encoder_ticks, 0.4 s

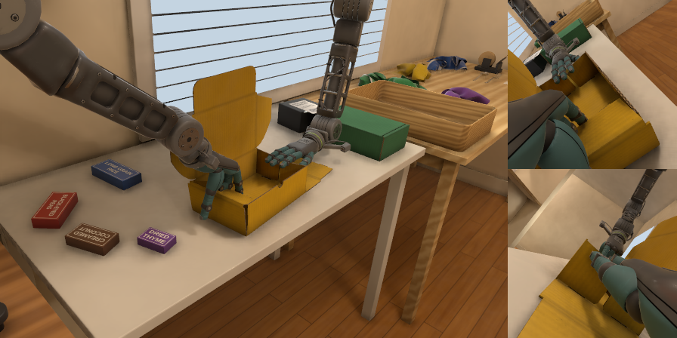R joints 19 37 -114 58 18 58 -3, 89 -146 732, -2 62 -79, -4 79 62, 29, tips 55 104 74, 26 143 97, 4 153 102, -17 144 98. L joints 17 53 -102 107 1 -16 12, 81 116 789, -1 -2 -100, -4 100 -2, 70, tips 15 12 123, 15 -105 124, 6 -42 67, -10 -40 66. Torso joints 636. Base. Camera -450 680 1271, 56 -69 -46, -77 -64 4
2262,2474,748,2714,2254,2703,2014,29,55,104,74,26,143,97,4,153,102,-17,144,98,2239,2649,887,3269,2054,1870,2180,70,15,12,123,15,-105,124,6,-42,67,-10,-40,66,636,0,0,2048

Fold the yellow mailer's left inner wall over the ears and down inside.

2263,2476,747,2718,2256,2676,2013,14,55,104,74,31,133,107,4,153,102,-23,138,104,2258,2667,875,3329,2073,1820,2172,70,15,12,124,16,-104,125,6,-45,82,-10,-40,66,635,0,0,2048
